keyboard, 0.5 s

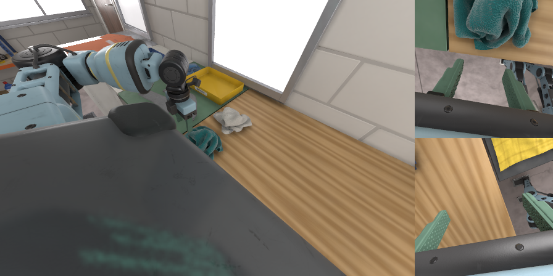R 510 300 -260, 0 100 0, -82 0 -58, 110. L -87 382 369, 0 100 0, 64 0 -77, 59. Base. Head 45 52. Camera 1373, 0 79 62, 100 0 0

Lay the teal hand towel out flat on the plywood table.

L> a3 f10 s1 e11
